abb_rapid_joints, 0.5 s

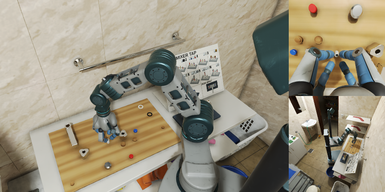R joints 64 -79 29 104 0 46 3, 511 -45 63, 0 0 -100, 98 21 0, 26, tips 0 -23 157, 22 0 157, 0 23 157, -23 0 158. Torso joints 594. Base. Camera 55 463 916, 34 -66 -67, -88 -47 2
MoveAbsJ [63.9,-79.3,29.4,104.3,0.0,46.3,3.1], vmax, fine, tool0;
g_MoveTo 26.4;
Set_thumb [0.0,-22.7,157.2];
Set_index [22.5,0.0,157.4];
Set_middle [0.0,22.7,157.1];
Set_ring [-22.7,0.0,157.6];
Set_torso [594.1];
Set_base [0.0,0.0,0.0];

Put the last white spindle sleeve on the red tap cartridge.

MoveAbsJ [63.5,-78.9,32.9,105.0,0.0,42.1,3.1], vmax, fine, tool0;
g_MoveTo 26.7;
Set_thumb [0.0,-23.2,157.2];
Set_index [23.0,0.0,157.4];
Set_middle [0.0,22.6,157.1];
